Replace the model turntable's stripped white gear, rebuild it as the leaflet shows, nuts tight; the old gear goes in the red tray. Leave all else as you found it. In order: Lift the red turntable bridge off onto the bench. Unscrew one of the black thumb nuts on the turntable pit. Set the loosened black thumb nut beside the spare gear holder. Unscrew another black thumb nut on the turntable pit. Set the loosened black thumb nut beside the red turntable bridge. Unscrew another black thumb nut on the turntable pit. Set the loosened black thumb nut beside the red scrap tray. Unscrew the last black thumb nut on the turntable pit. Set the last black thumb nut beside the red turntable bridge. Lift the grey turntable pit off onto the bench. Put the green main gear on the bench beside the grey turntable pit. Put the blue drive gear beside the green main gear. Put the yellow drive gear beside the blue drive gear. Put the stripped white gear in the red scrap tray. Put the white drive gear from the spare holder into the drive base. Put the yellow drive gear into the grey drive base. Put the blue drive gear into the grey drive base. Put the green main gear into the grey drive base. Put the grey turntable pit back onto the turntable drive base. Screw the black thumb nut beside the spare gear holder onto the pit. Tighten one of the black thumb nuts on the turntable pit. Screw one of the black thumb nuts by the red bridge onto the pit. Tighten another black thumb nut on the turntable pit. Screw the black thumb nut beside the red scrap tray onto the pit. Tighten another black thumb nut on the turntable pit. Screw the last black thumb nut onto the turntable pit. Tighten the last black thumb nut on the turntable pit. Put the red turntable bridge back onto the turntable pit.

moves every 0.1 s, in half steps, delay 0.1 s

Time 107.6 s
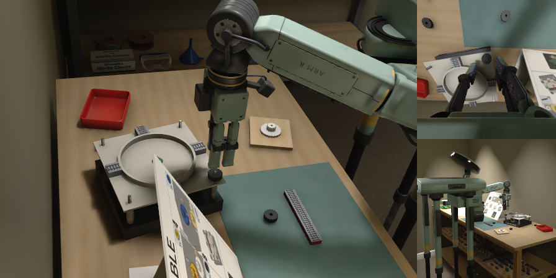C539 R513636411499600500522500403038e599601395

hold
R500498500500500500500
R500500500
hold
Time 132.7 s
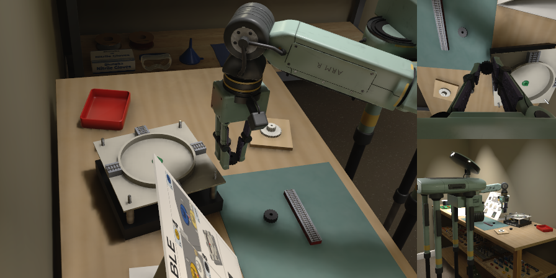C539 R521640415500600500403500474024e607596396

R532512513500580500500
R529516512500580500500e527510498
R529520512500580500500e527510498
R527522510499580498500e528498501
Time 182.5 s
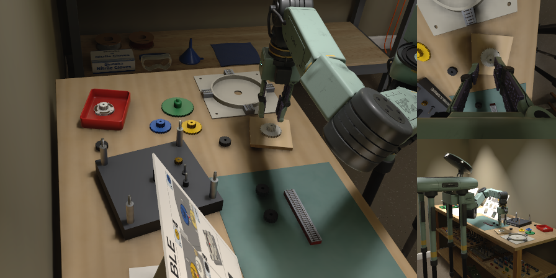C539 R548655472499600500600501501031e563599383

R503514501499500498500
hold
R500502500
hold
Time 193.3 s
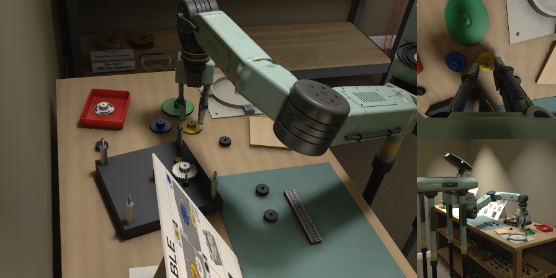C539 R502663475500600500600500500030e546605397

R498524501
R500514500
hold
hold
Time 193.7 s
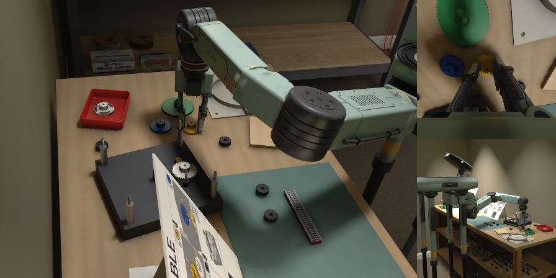C539 R502668475500600500600500499030e545607397

R500500500500500500470
hold
hold
hold
hold
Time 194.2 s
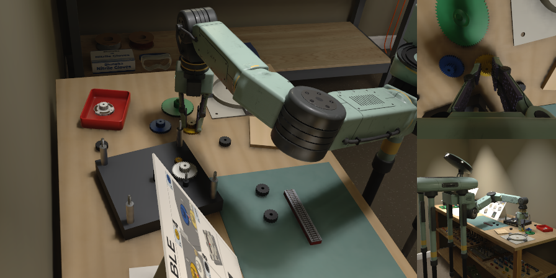C539 R502668475500600500600500499019e545607397

hold
hold
hold
R500498500
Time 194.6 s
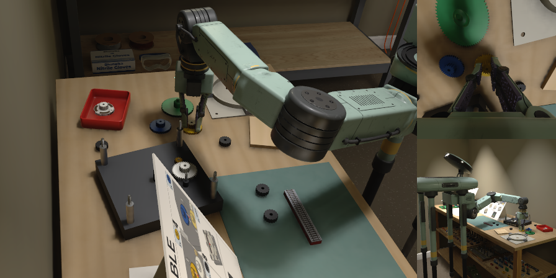C539 R502668475500600500600500499017e545607397

R500488500
R500478500
R500472500
R500476500
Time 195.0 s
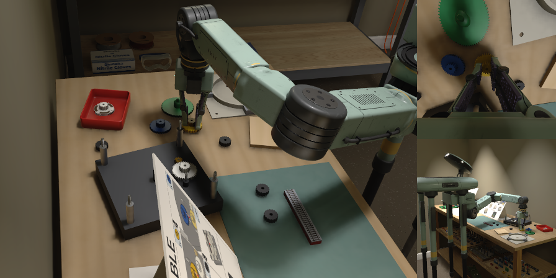C539 R502666475500600500600500499017e546606397

R500484500
hold
hold
hold
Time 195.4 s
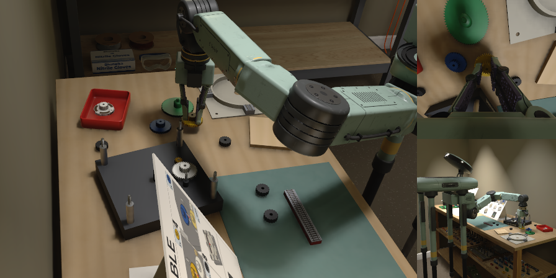C539 R502662475500600500600500499017e546605397

R499468492
R499436484
R499410471
R497408459500500500500
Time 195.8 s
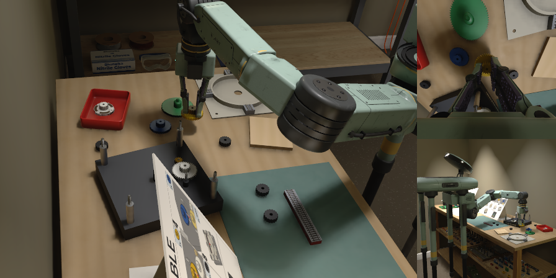C539 R502654473500600500600500499017e548602396

R495422434
R496442411
R495470396
R495488388
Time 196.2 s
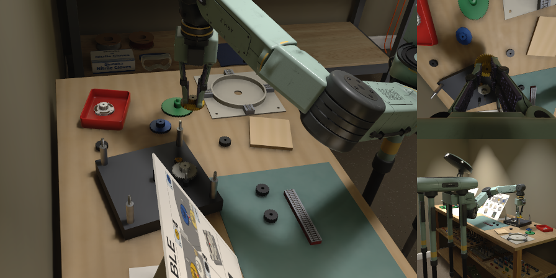C539 R501639459500600500600500499017e555596391

R495500388
R495502388500502500500
R495504388
R494508392
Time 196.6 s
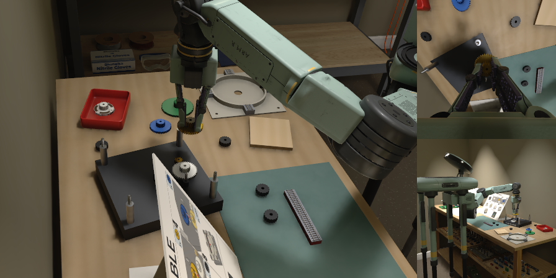C539 R500639436500600501600500498017e566599380

R496522411
R498538435
R497550465
R498550488
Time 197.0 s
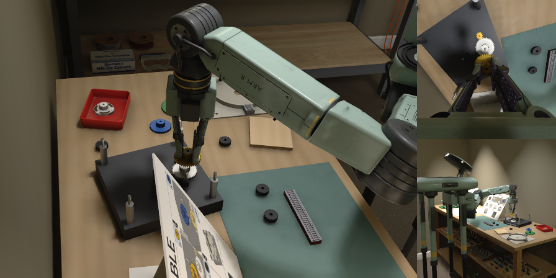C539 R500644419500600501600500499017e574604373

R499534498
R500514500
hold
hold
hold
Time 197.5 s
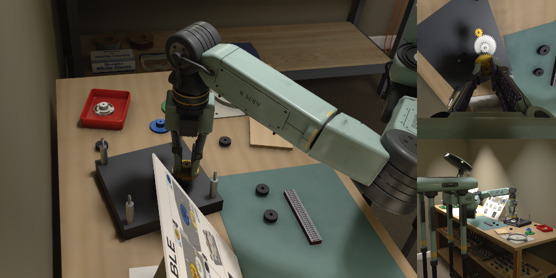C539 R499650418500600500600500498017e575608372

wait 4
R502504499
R502508499
R502512499
R500514500
R500518500
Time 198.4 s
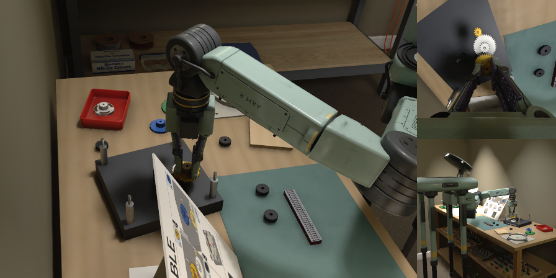C539 R500652418500600500600500499017e575608371

R500522500
R500520500
R500516500
hold
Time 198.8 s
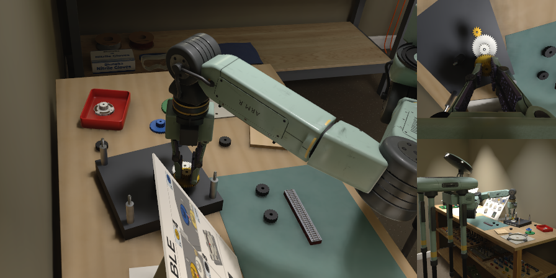C539 R500655418500600500600500498017e575610371

hold
R500500500
hold
R500500500500500500513
hold
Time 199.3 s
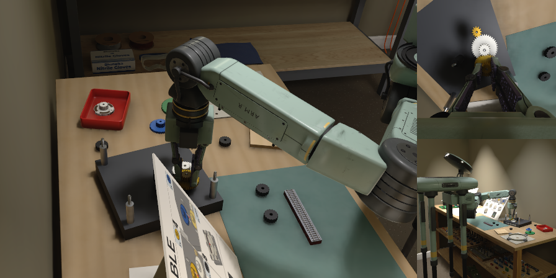C539 R500657418500600500600500498017e575611371

hold
hold
hold
hold
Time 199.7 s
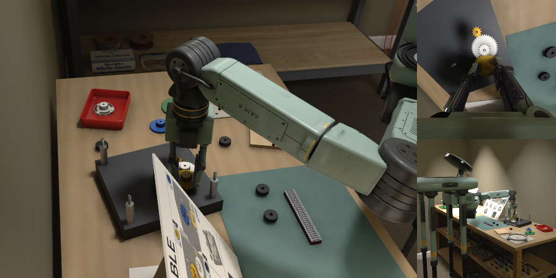C539 R500657418500600500600500498030e575611371

R500494500
R500468500
R499438504500502500500
R492422528500510500500
R485430556500520500500
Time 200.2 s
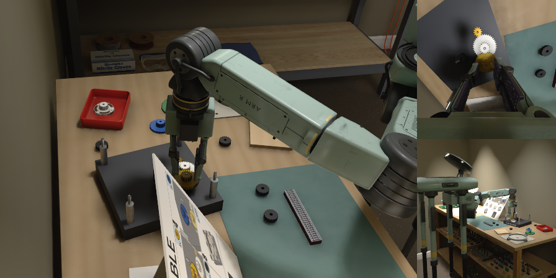C539 R500650418500600500600500498030e575608372

R475456584500530500500
R472482600500536500500
R469496611500538500500
R470500607500538500500
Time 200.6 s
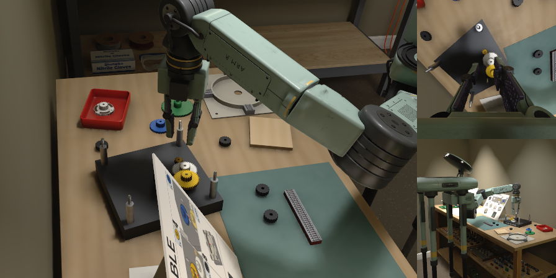C539 R495640434500600500598500479030e564602380

R470506609500540500500
R470516607500540500500
R470534602501542502500
R474550593501542502500
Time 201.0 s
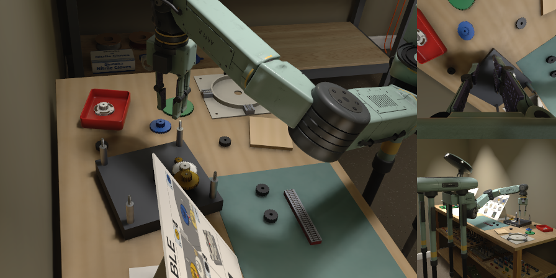C539 R489642456501600500588499453030e550603393

R479566578501538502500
R483572564501534502500
R490564539501528502500
R495548518502522499500
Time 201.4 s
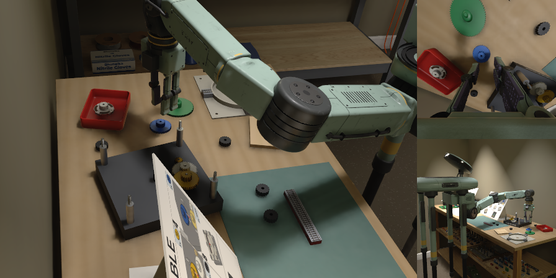C539 R484654472500600499572499431030e540609404

R499528504502514499500
R500516500
hold
hold
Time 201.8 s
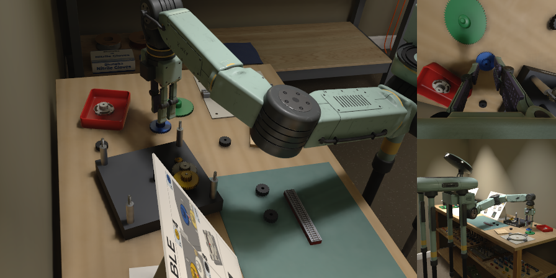C539 R484661475501600500564500423030e539613405

hold
R498516501
R498532501
R498536501
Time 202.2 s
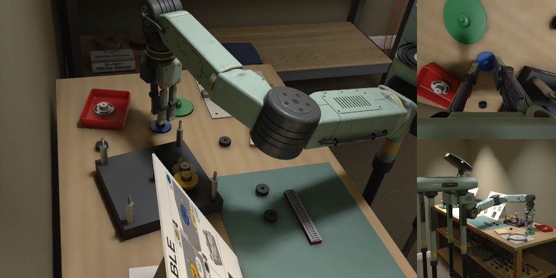C539 R483663475500600500564500423030e539613404

R500526500
R500516500
hold
hold
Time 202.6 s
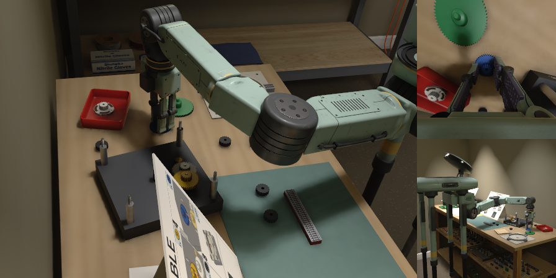C539 R483668475501600500564500423030e538616404

R500498500500500500470
hold
hold
hold
hold
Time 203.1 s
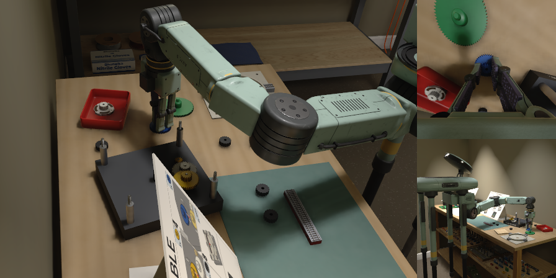C539 R483668475501600500564500423017e538616404

hold
hold
hold
hold
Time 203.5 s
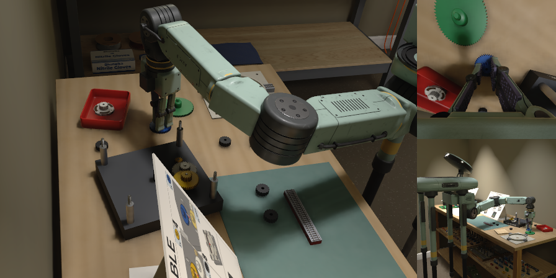C539 R483668475501600500564500423017e538616404

R500490500
R500478500
R500472500
R500476500
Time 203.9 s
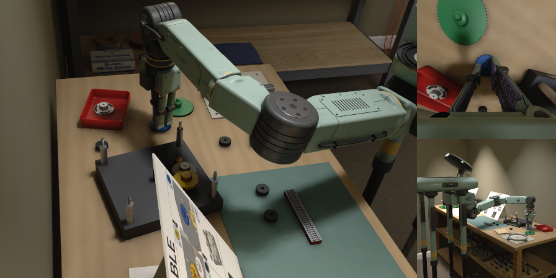C539 R483666475500600500564500423016e538615404

R500486500
hold
hold
hold
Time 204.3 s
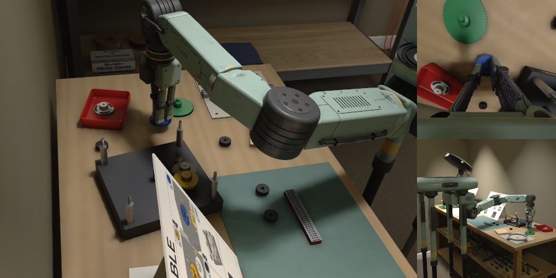C539 R483662475501600500564500423016e538613405

R502470487
R505440471
R506416454
R510414440
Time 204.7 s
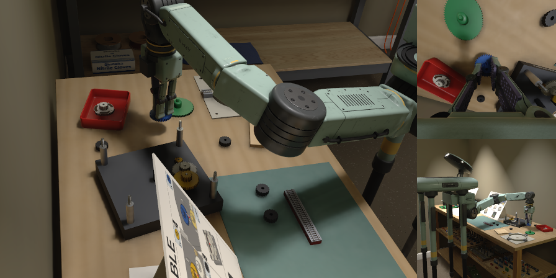C539 R484654471500600500564500423016e540611403

R511426425e544446462
R514440409498500501500e554448453
R516462400
R516480394
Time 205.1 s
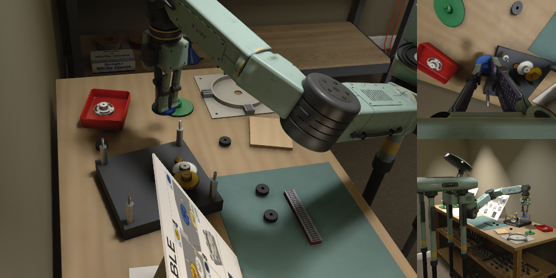C539 R487640455500600500564500423016e549601396

R516494389
R518500389
R517502391
R516504389
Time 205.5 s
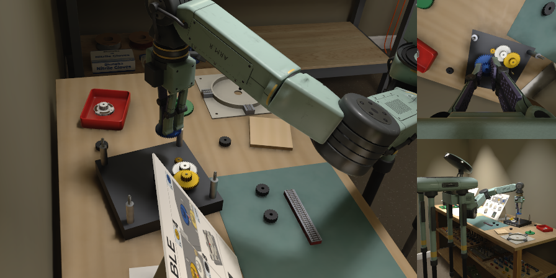C539 R490639433500600500564500423016e560601384

R515514405e556492465
R512524422e550488473
R509538451e531504479
R505546475e516518484
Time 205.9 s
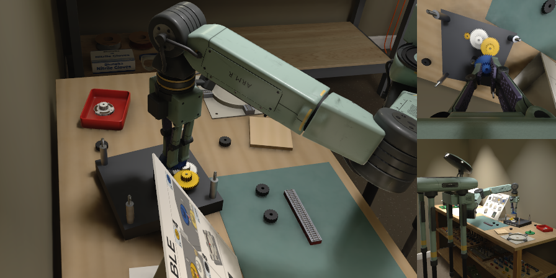C539 R493642414500600500564500423016e571601376

R500534494
R499514498
hold
hold
hold
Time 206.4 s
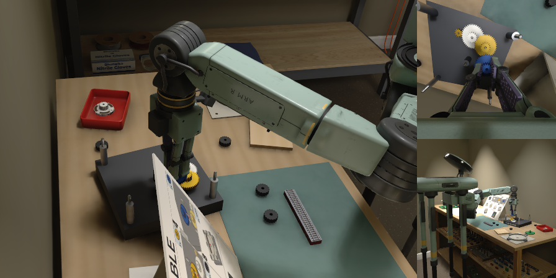C539 R493648412500600500564500423016e573604374

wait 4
R500504500
R500508500
R500512500
R500514500
R500518500
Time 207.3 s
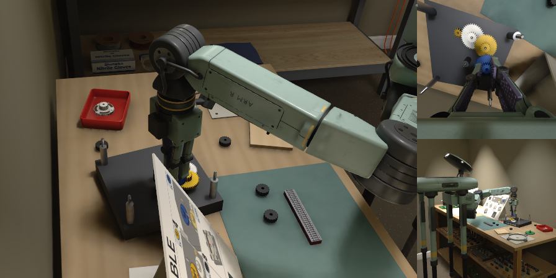C539 R493650412500600500564500423016e573605374

R500520500
R500520500
R500516500
hold
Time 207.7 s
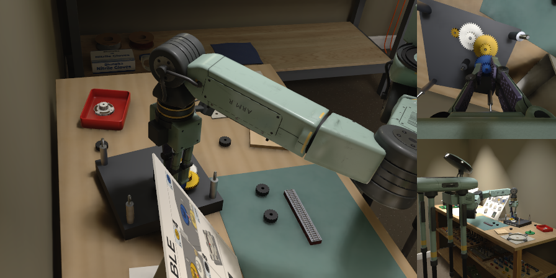C539 R493653412500600500564500423016e573606373

R500502500
hold
hold
R500500500500500500514
hold
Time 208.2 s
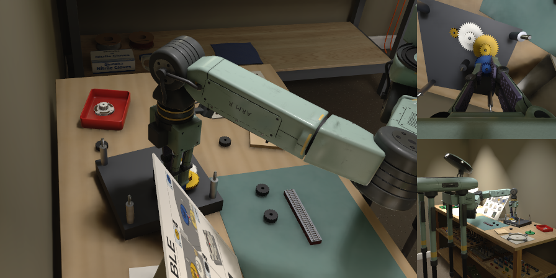C539 R493654412500600500564500423016e573607373

hold
hold
hold
hold
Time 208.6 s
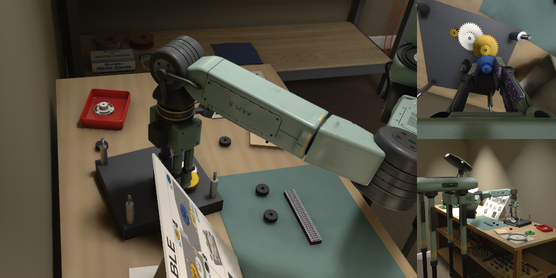C539 R493654412500600500564500423031e573607373

R501484502
R501454502
R501434521
R500434552
R500454582
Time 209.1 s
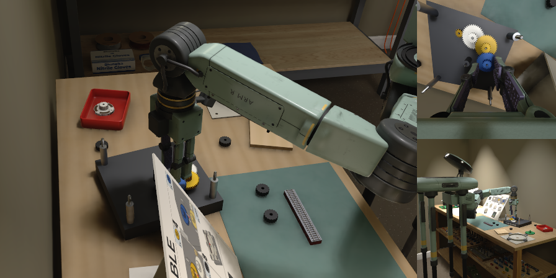C539 R493647414500600500564500423031e573603374

R499476599
R499494608
R499500608502498499500
R499500608
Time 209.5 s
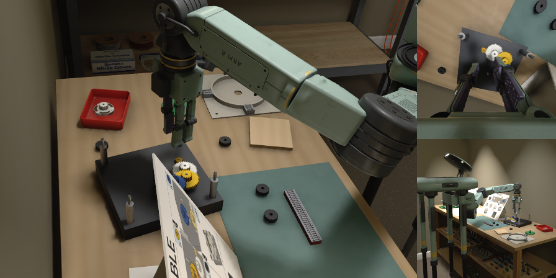C539 R493640433500600499564500423031e565598382

R500500609
R500504609
R500512609
R499522608
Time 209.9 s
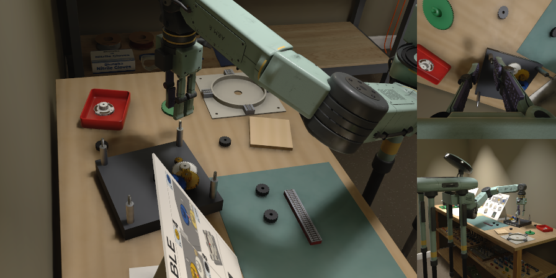C539 R493640455500600500565500424031e555596391

R500532603
R499540599
R500548597
R499550593
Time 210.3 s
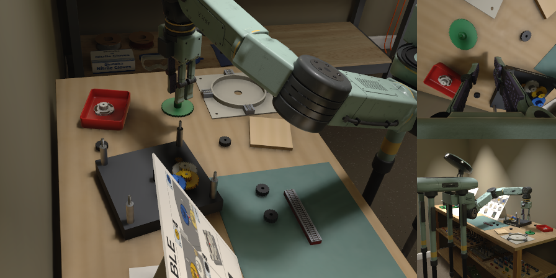C539 R493647476501600500565500424031e544597404

R501548586
R500544565
R499538536
R499528515501498502500
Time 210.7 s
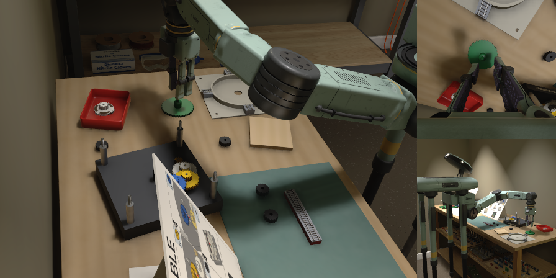C539 R493656494501600500565499424031e537601415

R501518502
R500510500
hold
hold
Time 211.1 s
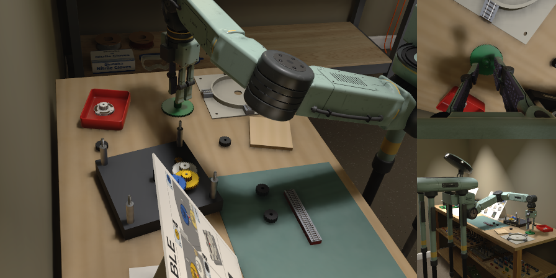C539 R493661496500600500566500424031e536603416

hold
R500516500
R500532500
R500536500
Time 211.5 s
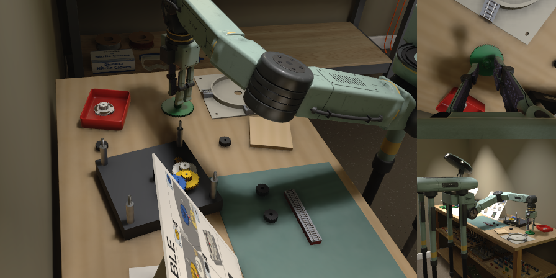C539 R493663496500600500566500424031e535603416

R500526500
R500514500
hold
R500500500
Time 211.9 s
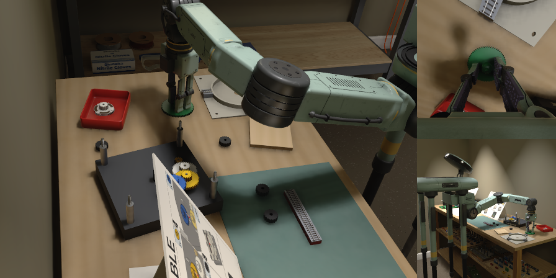C539 R493668496500600500565500424031e535606416

R500498500500500500469
hold
hold
hold
hold
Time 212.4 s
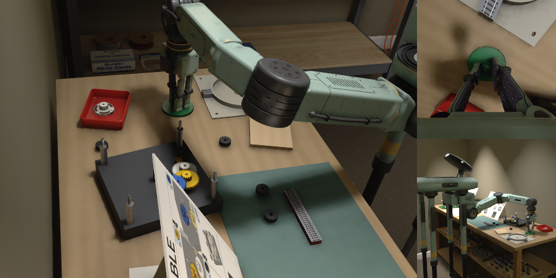C539 R493668496500600500565500424020e535606416

hold
hold
hold
R500498500
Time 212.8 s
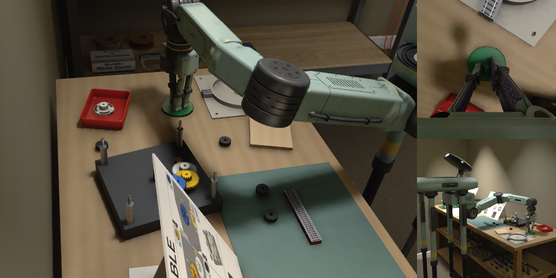C539 R493668496500600500565500424018e535606416

R500490500e503488501
R500478500
R500472500
R500476500
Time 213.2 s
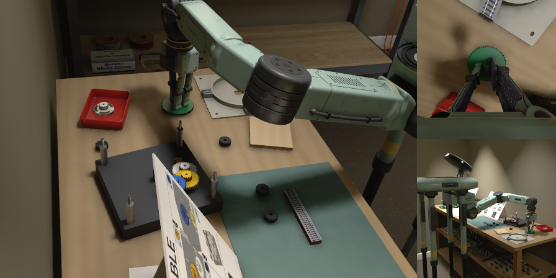C539 R493666496500600500565500424018e535604416

R500484500
hold
hold
hold
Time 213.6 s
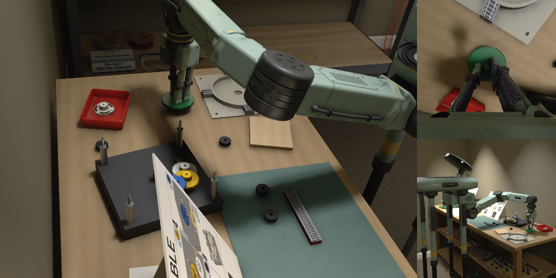C539 R493662496500600500565500424018e536603416

R498478482
R495456459
R493438435
R492440423
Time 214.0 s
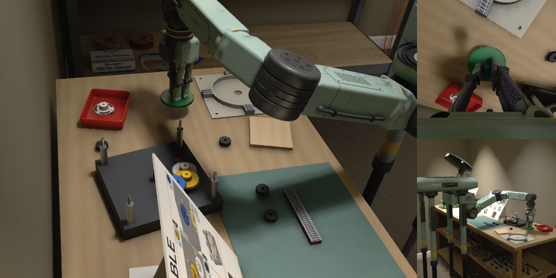C539 R492656490500600500565500424018e537601414

R490438413
R489442409499502498500
R490450406
R489460403
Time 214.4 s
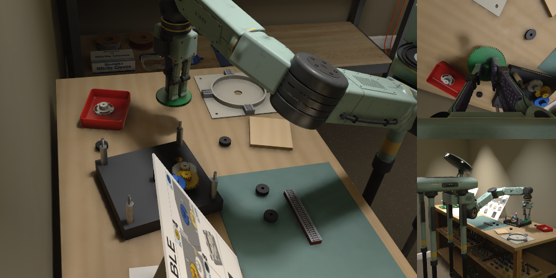C539 R490644473500600501565500424018e545597404

R487472397
R487480395
R489492394
R489498394
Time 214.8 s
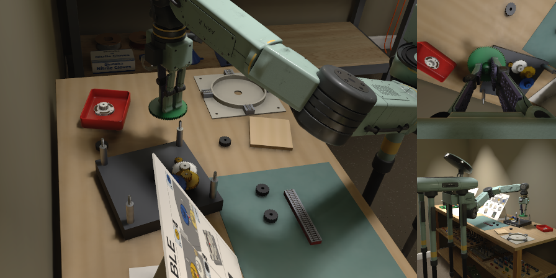C539 R488639452500600501565500424018e553596394

R489502396
R489504396
R490514406
R492524423
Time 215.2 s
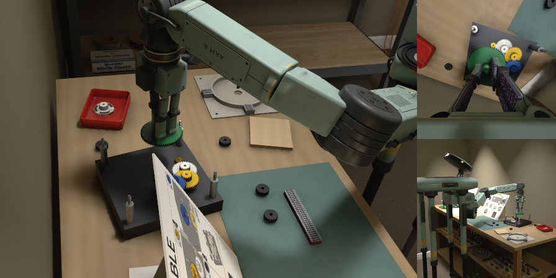C539 R486639430500600501565500424018e560598385

R495538453
R497544478
R498532494
hold
